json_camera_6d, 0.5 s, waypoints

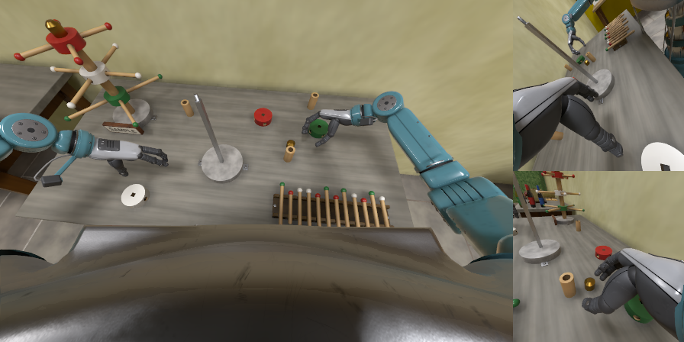R 197 -121 608, -48 65 59, -57 -74 35, 51, tips 15 14 124, 21 80 125, 4 80 125. L -339 -10 519, 0 42 91, -95 30 -13, 96, tips 15 12 123, 21 -106 124, 4 -106 125. Base. Head 0 65. Camera 599, 0 -42 -91
{"right": {"position": [0.197, -0.121, 0.608], "rotation": [-0.664, 0.167, -0.729, -0.571, -0.742, 0.350], "gripper": 0.051, "thumb": [0.015, 0.014, 0.124], "index": [0.021, 0.080, 0.125], "middle": [0.004, 0.080, 0.125]}, "left": {"position": [-0.339, -0.010, 0.519], "rotation": [0.326, 0.860, -0.393, -0.945, 0.297, -0.134], "gripper": 0.096, "thumb": [0.015, 0.012, 0.123], "index": [0.021, -0.106, 0.124], "middle": [0.004, -0.106, 0.125]}, "base": [0.000, 0.000, 0.000], "head": [0.006, 1.140]}

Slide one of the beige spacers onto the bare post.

{"right": {"position": [0.176, -0.127, 0.617], "rotation": [-0.580, 0.264, -0.771, -0.699, -0.648, 0.303], "gripper": 0.051, "thumb": [0.016, 0.013, 0.124], "index": [0.021, 0.080, 0.125], "middle": [0.004, 0.080, 0.125]}, "left": {"position": [-0.339, -0.010, 0.519], "rotation": [0.326, 0.860, -0.393, -0.945, 0.297, -0.133], "gripper": 0.096, "thumb": [0.015, 0.012, 0.123], "index": [0.021, -0.106, 0.124], "middle": [0.004, -0.106, 0.125]}, "base": [0.000, 0.000, 0.000], "head": [0.006, 1.140]}
